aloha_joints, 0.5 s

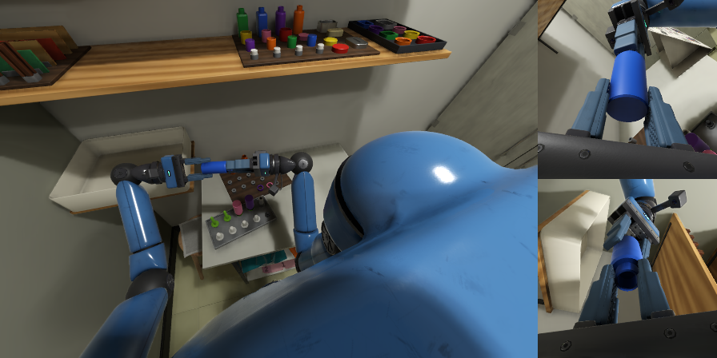R joints 31 0 134 86 -88 20, 462 -188 1208, 59 81 -3, -31 26 91, 25. L joints -15 36 83 88 -101 63, 509 -128 1204, -41 -91 -12, -48 32 -81, 39. Torso joints 720. Base. Head -38 52. Camera 89 -47 1638, 48 -38 -79, -62 -78 0
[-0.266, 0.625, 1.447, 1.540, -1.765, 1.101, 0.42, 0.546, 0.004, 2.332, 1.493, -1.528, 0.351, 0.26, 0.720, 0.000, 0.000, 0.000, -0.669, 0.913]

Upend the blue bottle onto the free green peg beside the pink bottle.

[-0.266, 0.626, 1.443, 1.540, -1.766, 1.099, 0.35, 0.545, 0.003, 2.337, 1.490, -1.528, 0.354, 0.41, 0.720, 0.000, 0.000, 0.000, -0.668, 0.913]
